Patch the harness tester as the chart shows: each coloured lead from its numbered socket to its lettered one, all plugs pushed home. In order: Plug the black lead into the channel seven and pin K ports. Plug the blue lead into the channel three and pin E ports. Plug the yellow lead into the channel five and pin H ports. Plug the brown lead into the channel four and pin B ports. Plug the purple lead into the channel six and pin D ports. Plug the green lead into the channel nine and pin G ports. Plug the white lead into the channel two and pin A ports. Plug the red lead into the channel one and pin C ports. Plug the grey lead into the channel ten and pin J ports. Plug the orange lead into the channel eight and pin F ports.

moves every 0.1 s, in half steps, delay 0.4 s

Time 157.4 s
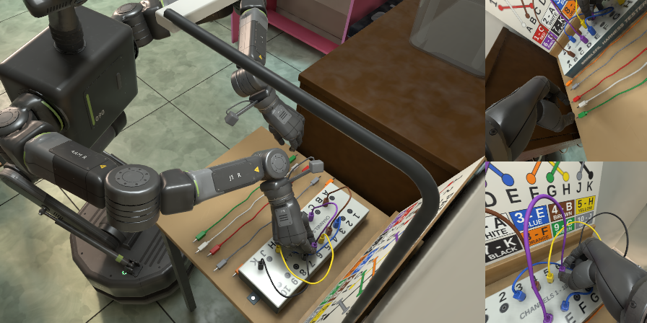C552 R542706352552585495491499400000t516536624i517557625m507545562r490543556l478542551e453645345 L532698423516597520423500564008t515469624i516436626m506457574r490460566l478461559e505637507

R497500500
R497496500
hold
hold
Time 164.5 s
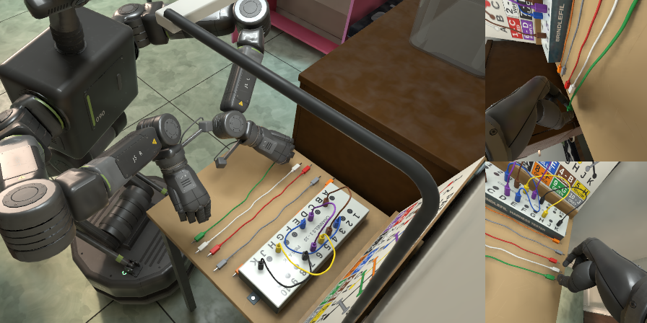C552 R476696368500600500557500418009t515530625i515564626m506543574r490540566l478539560e425625323 L531714428540573555422496562000t515465624i516443626m506456568r490460560l479460554e508642486

L491488498466488513500
R499498502499500502500 L491488498466488513500e496506543
R499500502495498506500 L491488498466486513500m500500499r499499499l500499499
R500504503491498511500 L491486498466486513500
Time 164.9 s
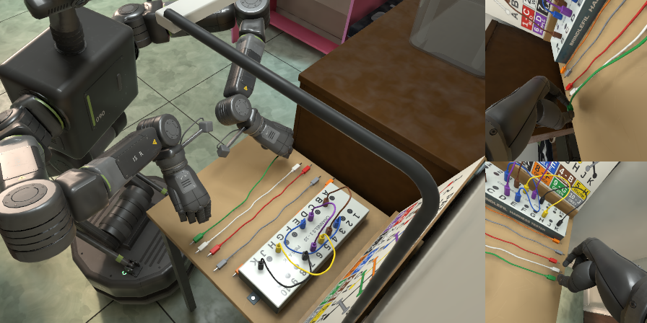C552 R476696368500600500557500418009t515530625i515564626m506543574r490540566l478539560e425625323 L529711427527588538417502555001t516465624i517443626m507456564r490459558l479459552e508642495

R502508504486496517500 L490488500466488516500
R503514505483494525500 L492488501467488515500
R503516505479492529500 L490490500466488513500
R502516504477492528500 L491490498466488513500
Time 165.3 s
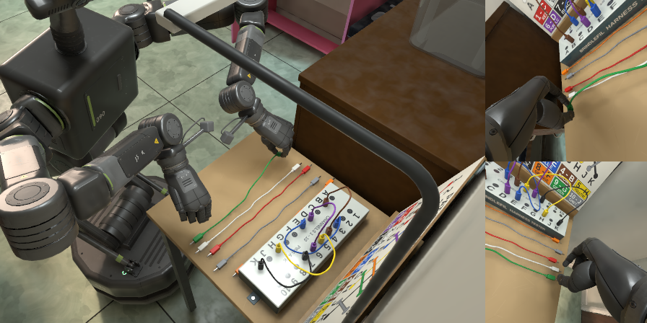C552 R476696368497600498558500418009t515530625i515564626m506543574r490540566l478539560e425625323 L527710425515597518411505546001t516465624i517443626m507455563r490458556l478458551e507644504

R502516504477492528500e546496548 L491490498466488513500e487514541
R501516506480492528500e545498549 L491488498466488513500
R501516506480492528500e544494557 L488490498466488513500
R502518504480494528500e542490560 L488492498467486515500
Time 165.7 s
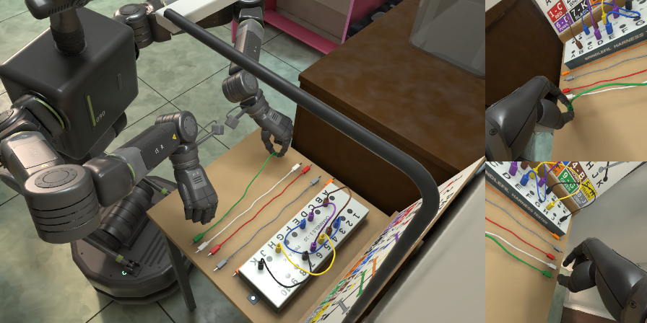C552 R477699368480597485561500421009t515530625i515564626m506543574r490540566l478539560e433624330 L525708424504600495407506537001t516465624i517443626m507455563r490458556l478458551e505648513

R503516503477494528500e542496560 L488490498467486515500
R502518504477492528500 L490490497466488513500
R500518503479492529500 L491494498473490511500
R500518503480492528500 L493494497481494508500
